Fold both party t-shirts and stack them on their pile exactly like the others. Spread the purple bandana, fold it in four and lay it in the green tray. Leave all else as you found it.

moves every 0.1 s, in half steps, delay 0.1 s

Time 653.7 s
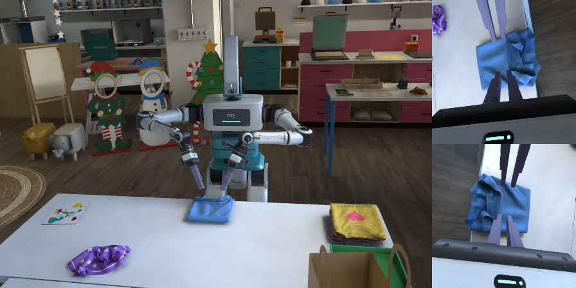C521 R476722674534586462485465407013e400659753 L499722670456586474514535593016e599674713

R496512469529500495500 L495510468531500496500
R495520468531500496500 L496520469531498496500
R495526468531500496500e567510451 L496528469529498495500
R496534479528502497500 L497536478527500495500
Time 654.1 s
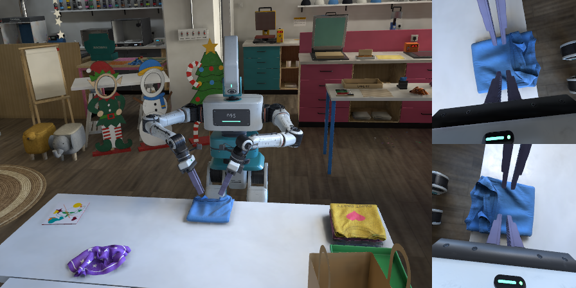C521 R475725667539591484485489402013e411662743 L498724664458591497515511598013e586673710

R497538488524502496500 L500542487524500496500
R497548495514500498500 L502548494514498498500e460508502
R497552498 L502550497
R498542499 L504542498
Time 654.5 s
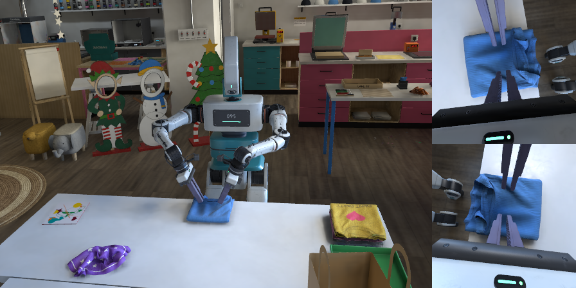C521 R475733664542591500485507401013e423666735 L497733661461591513516493598013e572675710

R498530499 L501532498
R498516499500502500500 L498516499
hold
R500500500
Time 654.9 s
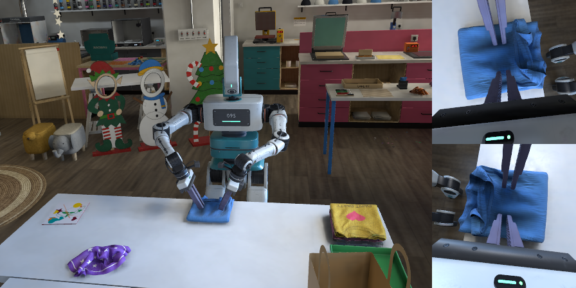C521 R474740664541591500485507401013e423670735 L497740661461591512515493599013e572678710

hold
hold
hold
R500504503500500500522 L502504504500500500522
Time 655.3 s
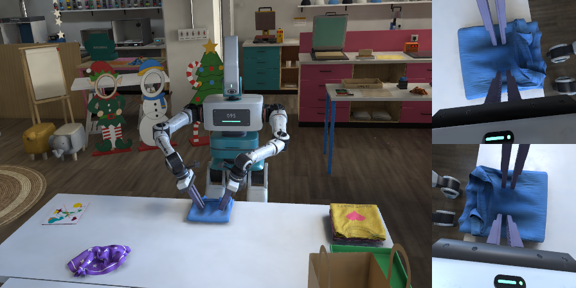C521 R475740664541591500485507401013e423670735 L497740661461591512515493599013e572678710

R501506508500500500533 L502506507500500500533
R501504511 L501504511
R502500514500500500540 L502502514500500500540
R503500515500500500540 L503502515501500498540
